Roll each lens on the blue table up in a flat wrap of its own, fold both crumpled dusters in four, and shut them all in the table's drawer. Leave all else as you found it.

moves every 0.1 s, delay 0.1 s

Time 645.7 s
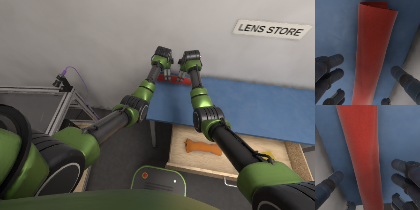C559 R538672413483598505479501402067t500457645i512542646m488542646e551622306 L520672416517598498513499599067t500543645i512458646m488458647e474623319

hold
R500502500t500503500i500498500m500498500 L500502500t500499500i500501500m500501500
R500506500499500500500t500506500i500495500m500495500 L500506501
R500510501t500502500i500498500m500498500 L501511502499500500500t500496500i500503500m500503500
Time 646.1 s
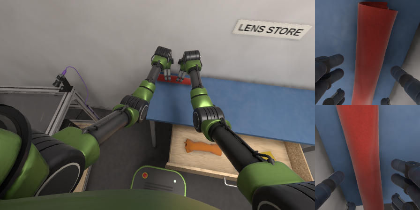C559 R539672413483598505479501402065t500458645i512541646m488541646e551622306 L520672416517598499513499599067t500542645i512458646m488459647e475623319

R500514502 L500515502t500498500i500502500m500502500
R500517502499500500500 L500517502499501500500t500496500i500503500m500503500
R500519502 L500519501t500499500i500501500m500501500
R500519500 L500519500t500501500
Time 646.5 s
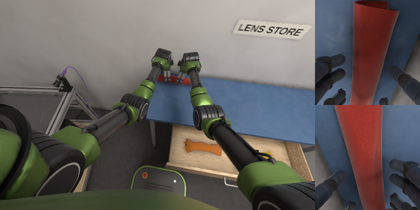C559 R539677414483599504479500402062t500460645i512539646m488539646e551621308 L520677417517598497514500599061t500539646i512461646m488461647e475622321

R500519499 L500519499500500500500
R500515499 L500515499t500501500
R500511499 L500511499
R500506499
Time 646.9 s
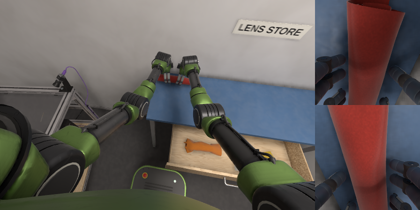C559 R539683414483599503479500402062t500460645i512539646m488539646e551620309 L520683418517598497514501599062t500540646i512461646m488461647e475620321

L500503498
hold
hold
hold
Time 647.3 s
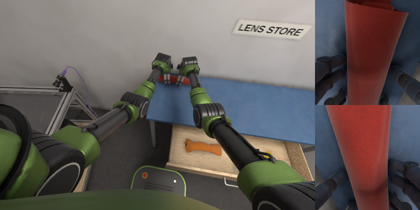C559 R539684414483599503479500402062t500460645i512539646m488539646e551619309 L520684418517598497514500599062t500540646i512461646m488461647e475620322

L499499499
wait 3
R500498498
hold
hold
R500499498
hold
hold
Rt500502500i500499500m500499500 Lt500498500i500501500m500501500
Rt500506500i500496500m500496500 Lt500494500i500504500m500504500
R500499499t500502500i500499500m500499500 L500499499t500490498i500507499m500508499
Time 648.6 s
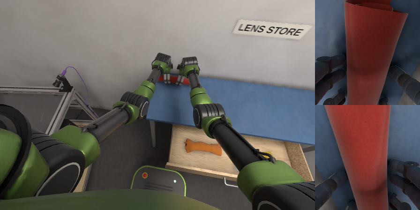C559 R539684414483599503479500402061t500461645i512539646m488539646e551620309 L520684418517598497514500599061t500539646i512461646m488461647e475620322

Rt500506500i500495500m500495500 Lt500488498i500510499m500510499
Rt500501500i500499500m500499500 Li500508499m500508499
Rt500504500i500497500m500497500 Lt500503501i500500501m500499501
Rt500501500i500497500m500497500
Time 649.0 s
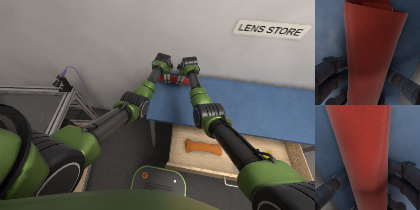C559 R539684414483599503479500402053t500465645i512536646m488536646e550619309 L520684418517598497514500599040t500528644i512470645m488471646e475620322

Rt500504500
Rt500499500
Rt500499500
R500499499t500502500i500499500m500499500 Lt500498500i500501500m500502499
Rt500506499i500496499m500496499 L500499499t500494499i500504499m500505499
Rt500502500i500499500m500499500 Lt500491499i500507499m500508499
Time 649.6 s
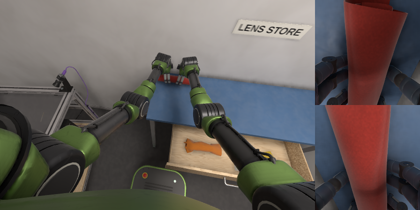C559 R539684414483599503479500402049t500467645i512533647m488533647e551619309 L520684418517598497514500599048t500533645i512468646m488467647e475620322

Rt500505499i500495499m500495499 Lt500489498i500509499m500509499
Rt500498501i500499501m500499501 Lt500503501i500498501m500498501
Rt500500501i500497500m500497500 Lt500502501i500499501m500500501
Rt500503500 Lt500503501i500498501
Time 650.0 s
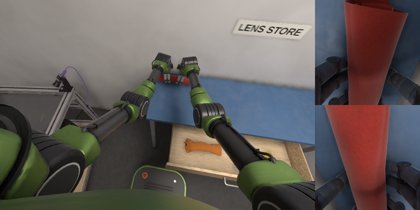C559 R539684415483599503479500402041t500471645i512529646m488529646e551619309 L520684418517598497514500599037t500527645i512474646m488472646e475620322

Rt500509498i500495499m500495499 Lm500501500
Rt500511497i500493499m500493499
Rt500510498i500493499m500492499 Lm500501499
R500498499t500509498i500493499 Lt500496499i500503499m500504499
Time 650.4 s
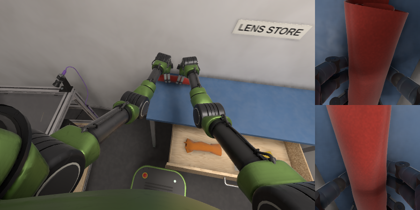C559 R539684414483599503479500402035t500475645i512527646m488528646e551619309 L520684418517598497514500599040t500529645i512472647m488472647e475620322

Lt500491498i500507499m500508499
Rt500504499i500496499m500495499 Lt500489497i500509498m500509498
Lt500490498m500510498
Rt500507499i500494499m500493499 Lt500490498i500507499
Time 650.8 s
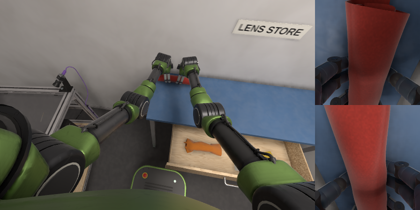C559 R539684415483599503479500402034t500475645i512527646m488528647e551619309 L520684418517598497514500599035t500526645i512475646m488473647e475620322

Rt500510497i500492498m500491498
Lm500510498
Rm500490498 Li500507498
hold
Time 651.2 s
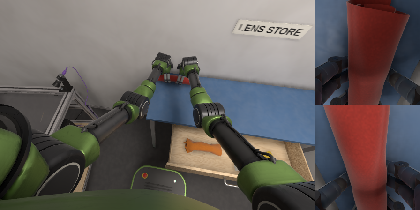C559 R539684415483599503479500402034t500476645i512527646m488528647e551619309 L520684418517598497514500599034t500525645i512476646m488473647e475620322

Lt500490497i500508498
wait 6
L499498498
hold
hold
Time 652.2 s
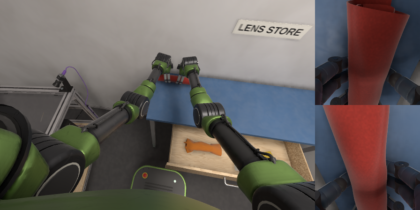C559 R539684415483599503479500402034t500476644i512527646m488528647e551619309 L520684418517598497514500599033t500525645i512476646m488473647e475620322

hold
R500498498 L500498498
R500497498 L500497498
R500495498 L500495498
R500493497 L499493497
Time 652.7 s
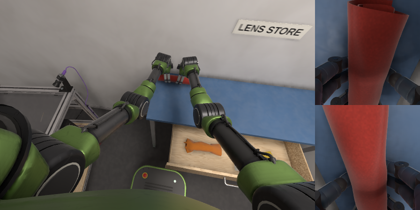C559 R539684414483599503479500402033t500476644i512527646m488528647e551619309 L520684418517598497514500599033t500525644i512476646m488473647e475620322

R500491497 L499491496
R499489496 L499489495
R499487495 L499487495
R499485494 L499485494
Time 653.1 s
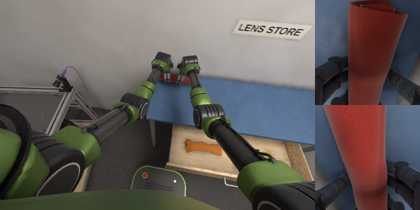C559 R539682414483599503479500402033t500477644i512527646m488528647e551620308 L520682417517598497514500599033t500525644i512476646m488474647e475621321

R499485493 L499484494
R499485493 L499485493
R499488494 L499489494
L499493496
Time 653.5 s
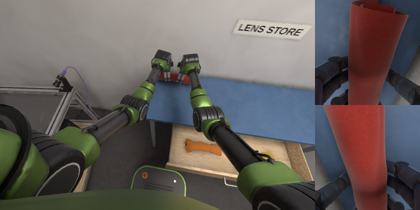C559 R538677412483599503479500402033t500477644i512527646m488528647e550622306 L520677416517598497514500599033t500525644i512476646m488473647e474623319

Lm500510497
hold
hold
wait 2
R500494496 L499494495
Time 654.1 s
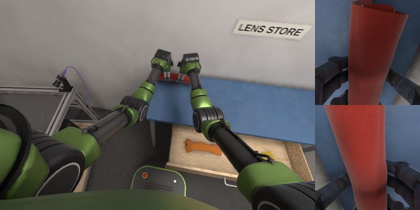C559 R538676412483599503479500402033t500477644i512527646m488528647e550623306 L520676415517598497514500599033t500525644i512476646m488474647e474623319

R500489492 L499489491
R500483485 L499482485
R499478479 L499478479
R498480472 L498480472
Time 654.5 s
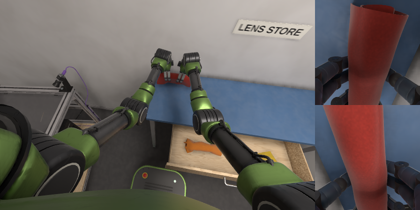C559 R538673410483599503479500402033t500477644i512527646m488528647e550624304 L520673413517598497514500599033t500525644i512476646m488474647e474625317

R497485467 L497484467
R497491464 L496490464
R497494463 L496494463
R497496462 L496496462
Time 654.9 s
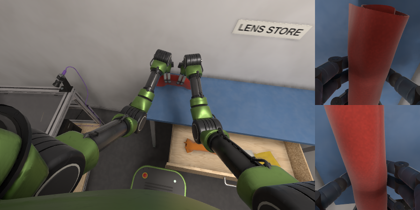C559 R537669400483598504479500402033t500477644i512526646m488528647e550631297 L519669404517598498514500599033t500525644i512476646m488474647e472632311

R496497462 L496497462
R496497462 L496497462
R496497462 L495497462t500491498
R496498462 L495498462
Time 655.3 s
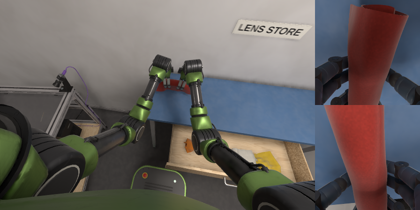C559 R536668389483598504479500402033t500477644i512526646m488528647e550639288 L518668392517598498514500599033t500525644i512476646m488474647e470638303

R495498462 L495498462
R495499462 L495498462
R495499464 L495498464
R496499469 L496499469
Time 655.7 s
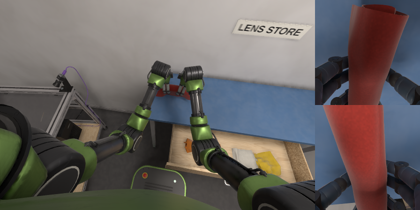C559 R535668378483599504479500402033t500477644i512526646m488528647e550644280 L516668381517598498514500599033t500525645i512476646m488474647e468644294

R497499476 L497499476
R498499485 L498499485
hold
hold
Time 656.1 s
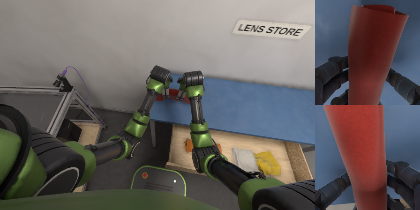C559 R534668371483599504479500402033t500477644i512526646m488528647e551647273 L515668374517598497514500599033t500525645i512476646m488474647e466647289

hold
hold
B500498500
B499489500
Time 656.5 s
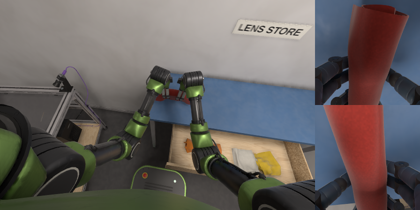C559 R534668371483599503479500402033t500477644i512526646m488528647e551647273 L515668374517598497514500599033t500525645i512476646m488474647e465647288

B497476500
R503499498500500501500 B496462499
L506498497500500501500 B495450499
B494441499
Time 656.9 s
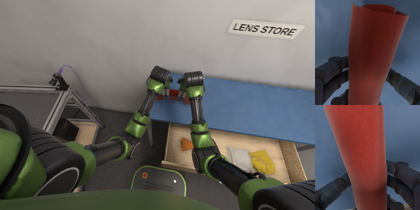C559 R535668370483599503479500402033t500477644i512526646m488527647e550647273 L517668374518598497514500599033t500525645i512476646m488474647e465647288

B493435499
L499499499 B492434498
B492435499
B493439499
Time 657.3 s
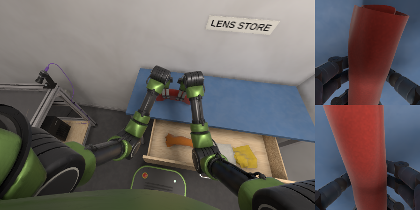C559 R533668370482598503479499402033t500477644i512526646m488527647e547647274 L515668374517599497514501599033t500525645i512476646m488474647e462647289

B494446499
B496457499
B497469499
B498482499
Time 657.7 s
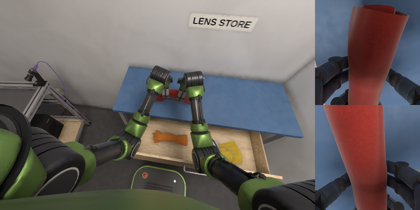C559 R533668371482598503479499402033t500477644i512526646m488527647e547647274 L514668374516599497514501599033t500525645i512476646m488474647e462647289

hold
hold
hold
hold
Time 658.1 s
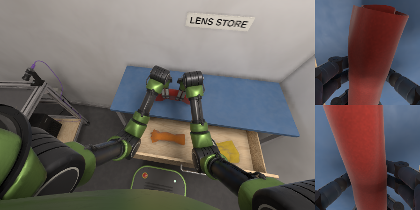C559 R533668371483598503479499402033t500477644i512526646m488527647e551647273 L515668374517598497514501599033t500525645i512476646m488474647e466647288

hold
hold
hold
L499499499
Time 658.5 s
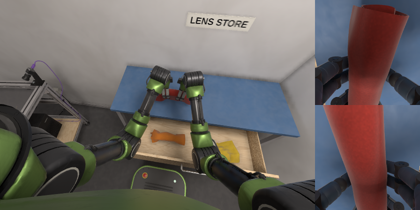C559 R534668371482598503479499402033t500477644i512526646m488527647e550647273 L515668374517599497514501599033t500525645i512476646m488474647e465647288

hold
hold
hold
hold
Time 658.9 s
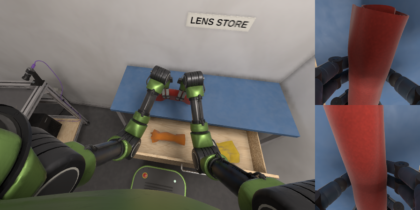C559 R534668370483598503479499402033t500477644i512526646m488527647e551647273 L515668374517598497514501599033t500525645i512476646m488474647e466647288

R499499493 L499499493
R498499486 L498499486
R496499476 L496499476
R495499468 L494499468
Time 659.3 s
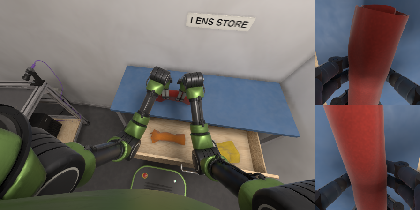C559 R533668368483598503479499402033t500477644i512526646m488527647e551648272 L515668372517599497514501599033t500525645i512476646m488474647e465647287

R494499463 L494499462
R494500460 L493499460
R494500460 L493500459
R494501460 L493500459
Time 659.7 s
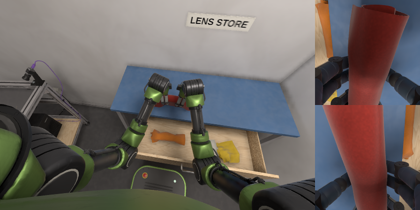C559 R532668358483598503479500402033t500477644i512526646m488527647e551651264 L513668361517598497514500599033t500525645i512476646m488474647e462651280

R494501460 L494501460
R493501460 L493501460500499500500
R493501460 L493501459
R494501460 L493501459
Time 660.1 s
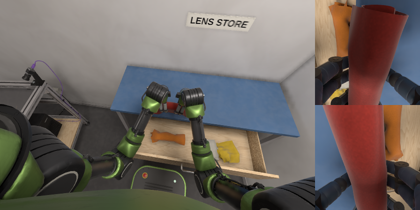C559 R530668346483598504479500402033t500477644i512526646m488527647e552653253 L511668349517599497514500599033t500525645i512476646m488474647e458653270

R494501460500499500500 L493501460
R494502460 L494502460
R494504460 L494505460
R494507460 L494507460
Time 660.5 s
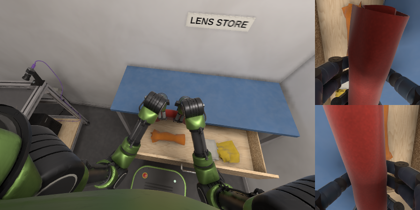C559 R528669334483598504480500402033t500477644i512526646m488527647e554655243 L509669337517598498513500599033t500525645i512476646m488474647e452655261

R494510461 L494510461
R494512462 L494512462
R494515463 L494515463
R495518465 L494519465
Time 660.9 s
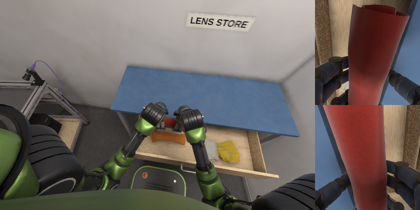C559 R526672322483598503480500402033t500477644i512526646m488527647e558655231 L507672325517599498513500599033t500525645i512476646m488474647e445655252

R495523468499500500500 L495523468499500500500
R496527472 L496527472
R496531477498500500500 L496531477
R497534482 L497534482498500500500
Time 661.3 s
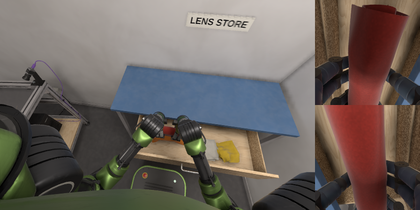C559 R524679313483598503480499402033t500477644i512526646m488527647e563654221 L506679316517599497513501599033t500525645i512476646m488474647e437654245

R498537487 L498537487
R498538490498500501500 L498538490498501500500m500510498
R499539492 L499539492
R499539494 L499539494499501500500
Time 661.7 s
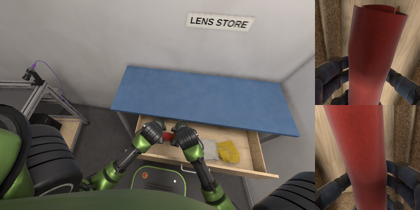C559 R524692308483598500480497402033t500477644i512526646m488527647e567652214 L505692312517598495514503599033t500525645i512476646m488474647e431652240

R499539496499500500500 L499539496499500500500
R499539498 L499539497
R500539499 L500539499
R500539499 L500539499
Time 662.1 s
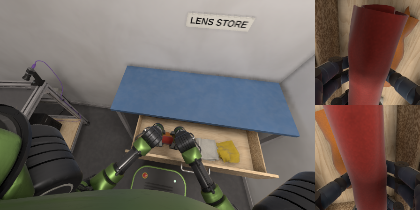C559 R523703308483598500480496402033t500477644i512526646m488527647e567652213 L505703311517598494514504599033t500525645i512476646m488474647e429652239

R500539499 L500539500
R500538500 L500538500
R500532500 L500532500
R500524500 L500524500
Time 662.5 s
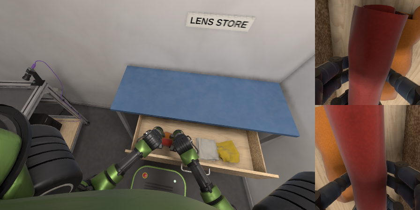C559 R524715308483598499480496402033t500477644i512526646m488527647e567652213 L505715311517598494514504599033t500525645i512476646m488474647e430652239

R500514500 L500514500
R500507500
hold
hold
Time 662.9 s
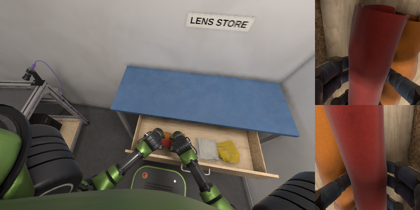C559 R524720308483598500480496402033t500477644i512526646m488527647e567652214 L505720311517598494514504599033t500525645i512477646m488474647e430652240

L500500499
hold
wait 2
R500500500 L500500500
hold
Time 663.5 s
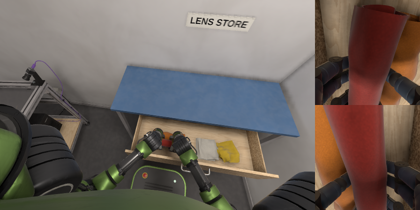C559 R524721308483598500480496402033t500477644i512526646m488527647e567652214 L505721311517598494514504599033t500525645i512477646m488474647e430652240

hold
L500500500
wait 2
R500501500 L500501499
R500503500 L500503499
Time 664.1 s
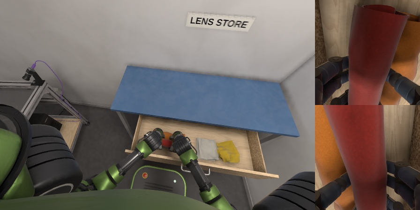C559 R524721308483598500480496402033t500477644i512526646m488527647e567652214 L505721311517598494514504599033t500525645i512477646m488474647e430652240

R500506499 L500506499
R500508499 L500508499
R500509499501500500500 L500510498501500500500
R499510498 L500510498
